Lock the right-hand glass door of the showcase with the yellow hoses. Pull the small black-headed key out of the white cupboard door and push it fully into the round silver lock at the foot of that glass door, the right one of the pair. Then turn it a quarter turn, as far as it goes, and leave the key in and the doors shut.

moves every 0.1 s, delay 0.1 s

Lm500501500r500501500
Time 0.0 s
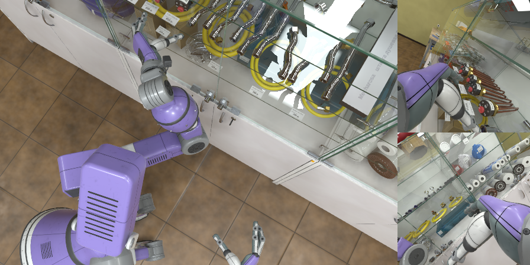C576 R531764243475531592596494528096t515488623i521606624m504606625r487607622e498808146 L479724381546537580586502449096t515512623i521394624m504394625r487393622e499778316

L502503496t500494501i500506501m500506500r500506500
L505509491499501499500t500489501i500511501m500512500r500512500
L510516483499503499500t500488501i500512501m500512500r500512500
L514522476499503499500t500487500i500512500m500512500r500512500
L517529470498503498500t500488500i500511500m500512500r500512500e501529478
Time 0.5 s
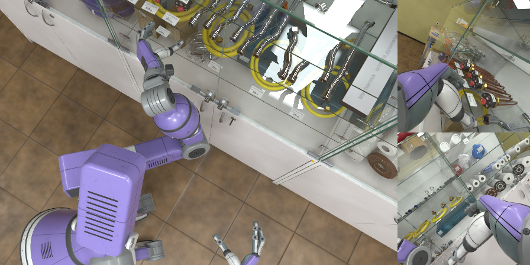C576 R531764243475531592596494528096t515488623i521606624m504606625r487607622e498808146 L483730374549537579585500447075t515498624i521409626m504408625r488408622e500784310

L519533467498504498500t500488500i500511500m500512500r500512500e495536486
L520536466498504499500t500488500i500511500m500512500r500512500e490540491
L521539466497504499500t500489500i500511500m500512500r500512500e487540491
L521540467497504499500t500490500i500512500m500512500r500512500e484540491
L521540469498503499500t500491500i500512500m500512500r500512500e481539492
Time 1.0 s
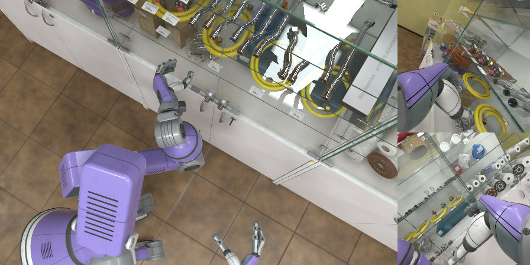C576 R531764243475531592596494528096t515488623i521606624m504606625r487607622e498808146 L493748357555538574581496442041t515482624i521425626m504426625r488426622e496801305

L521542471498502499500t500491500i500506500m500505500r500505500e478539489
L521543472498502499500t500497500i500505500m500504500r500504500e477538482
L522545473t500496500
L521546474498501500500t500497499i500504499
L520546477t501489497i500506498m500504499
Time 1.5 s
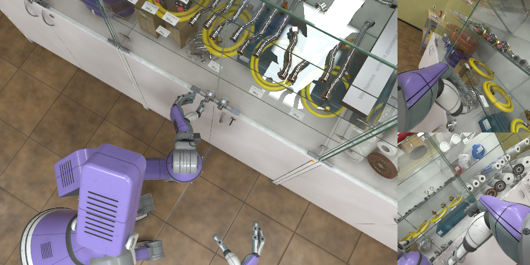C576 R531764243475531592596494528096t515488623i521606624m504606625r487607622e498808146 L504771342558539572579494439022t515473625i521436626m504435625r488435622e483823297

L520547480499499501500t500499500i500499500m500501500
L520548482e470523488
L519549484499498501500m500498500e472519491
L518550486499497502500i500499500m500499500e475515492
L518552488500497502500e479512493
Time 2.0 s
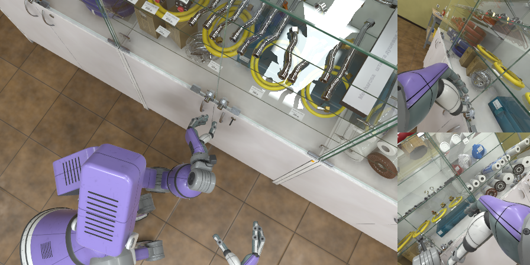C576 R531764243475531592596494528096t515488623i521606624m504606625r487607622e498808146 L514797332555540573581494442019t515470624i521436625m504436625r488435622e467837288

L518553491500496502500e483509495
L517553495500495502500e488506496
L516552497500494503500e493503497
L516553500500494503500e499501499
L515550502500494503500e503499500
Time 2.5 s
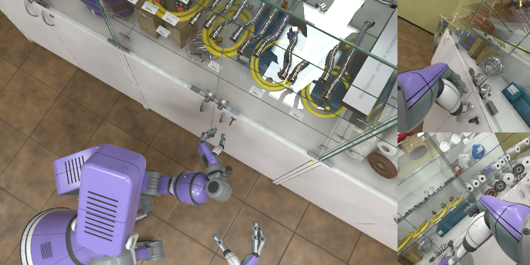C576 R531764243475531592596494528096t515488623i521606624m504606625r487607622e498808146 L523825329546541579587499450020t515470624i521436625m504436625r488435622e459841285

L512543504500494503500e506497501
L509533504500495502500e507496501
L506524503500497501500e506497501
L503514502500498501500
hold
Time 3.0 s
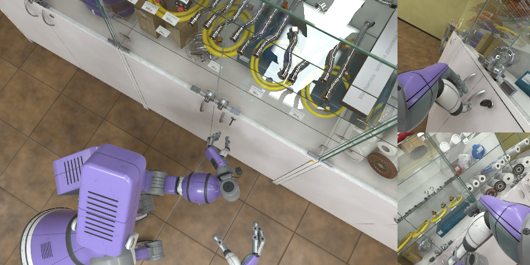C576 R531764243475531592596494528096t515488623i521606624m504606625r487607622e498808146 L528844331536542583591503459020t515470624i521436625m504436625r488435622e462840286

hold
L501500501
L504500506
L507498513e506497513
L511497520e510494522
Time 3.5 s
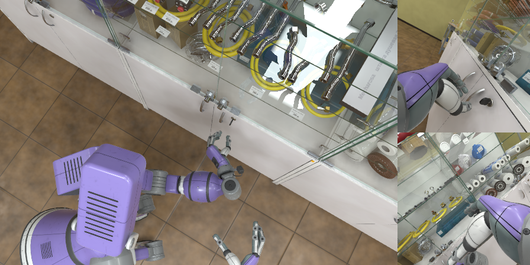C576 R531764243475531592596494528096t515488623i521606624m504606625r487607622e498808146 L529844332536542583591503459020t515470624i521436625m504436625r488435622e463839286

L513498524499501500500e511492522
L513498522
L510499518
L507499513
L505500509
